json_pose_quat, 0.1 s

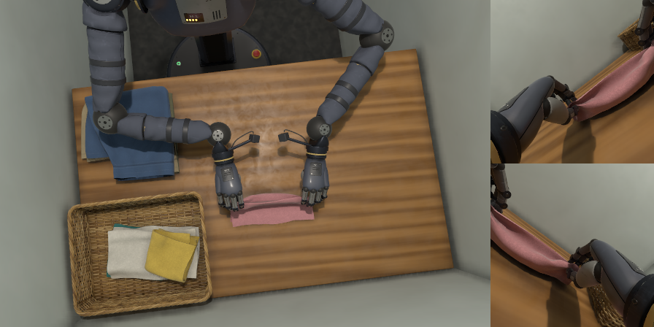R 626 26 59, 61 5 -79, 79 6 61, 4, tips 16 43 121, 21 63 125, 4 61 125, -13 58 122, -28 59 109. L 641 232 60, 60 -12 -79, -77 16 -61, 5, tips 16 -41 122, 20 -61 125, 4 -60 125, -13 -55 122, -28 -56 109. Base. Camera 617 47 1169, -9 1 -100, 13 99 0
{"right": {"position": [0.626, 0.026, 0.059], "rotation": [0.220, 0.642, 0.695, 0.238], "gripper": 0.004, "thumb": [0.016, 0.043, 0.121], "index": [0.021, 0.063, 0.125], "middle": [0.004, 0.061, 0.125], "ring": [-0.013, 0.058, 0.122], "little": [-0.028, 0.059, 0.109]}, "left": {"position": [0.641, 0.232, 0.060], "rotation": [0.206, -0.598, 0.733, -0.251], "gripper": 0.005, "thumb": [0.016, -0.041, 0.122], "index": [0.020, -0.061, 0.125], "middle": [0.004, -0.060, 0.125], "ring": [-0.013, -0.055, 0.122], "little": [-0.028, -0.056, 0.109]}, "base": [0.000, 0.000, 0.000]}

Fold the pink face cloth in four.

{"right": {"position": [0.609, 0.027, 0.047], "rotation": [0.230, 0.639, 0.691, 0.250], "gripper": 0.000, "thumb": [0.016, 0.050, 0.119], "index": [0.020, 0.053, 0.122], "middle": [0.004, 0.058, 0.124]}, "left": {"position": [0.623, 0.232, 0.048], "rotation": [0.217, -0.594, 0.729, -0.263], "gripper": 0.000, "thumb": [0.016, -0.050, 0.119], "index": [0.020, -0.052, 0.122], "middle": [0.004, -0.056, 0.124], "ring": [-0.013, -0.054, 0.122], "little": [-0.028, -0.057, 0.109]}}
